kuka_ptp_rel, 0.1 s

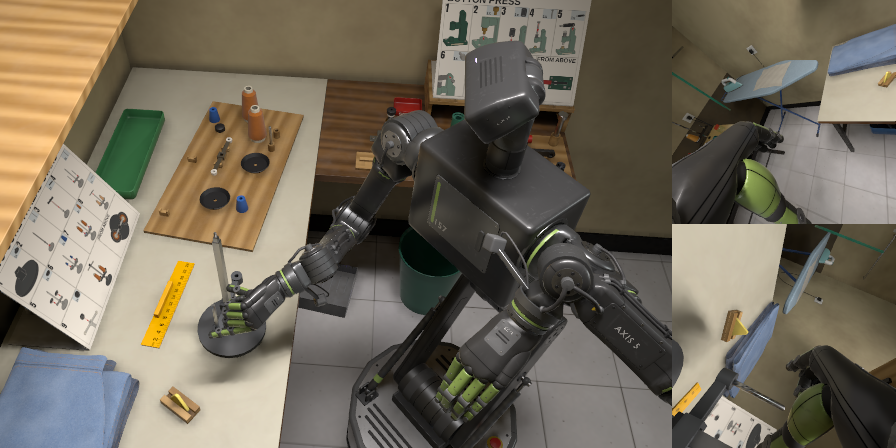R joints 9 17 -24 123 -27 -66 -38, 515 -228 185, 61 -72 -33, 75 66 -3, 69, tips 15 -12 123, 15 101 125, 7 44 74, -10 40 66, -21 39 59. L joints 124 70 -74 129 98 -100 60, 343 258 447, -1 -1 -100, -100 0 1, 96, tips 15 12 123, 21 -106 124, 4 -106 125, -13 -107 122, -28 -104 102. Torso joints 466. Base. Camera 793 489 1311, -41 -52 -75, -80 60 2

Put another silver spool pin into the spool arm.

R: PTP_REL {A1 -1.86, A2 -1.49, A3 -1.01, A4 2.61, A5 -3.12, A6 -2.02, A7 0.61}
R: GRIP(69.9)
L: PTP_REL {A1 0.00, A2 -0.07, A3 -0.02, A4 -0.02, A5 -0.02, A6 0.00, A7 0.04}
